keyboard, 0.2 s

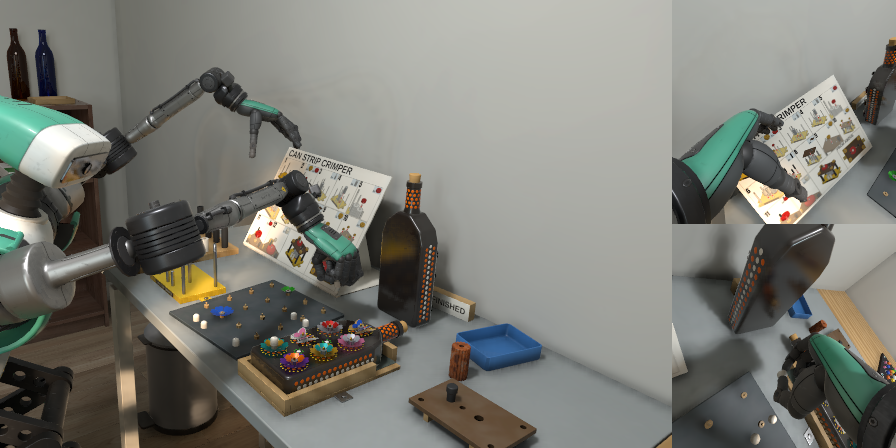R 24 472 1088, 0 100 0, 95 0 -32, 1, tips 17 34 106, 18 57 108, 6 43 69, -9 41 61, -21 40 56. L -139 259 1438, 28 93 -23, -92 19 -34, 96, tips 15 12 123, 21 -106 124, 4 -106 125, -13 -107 122, -28 -104 102. Base. Camera 555, 1 30 95, 100 -4 0

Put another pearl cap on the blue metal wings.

R> d14 r11 s42 q6 x1
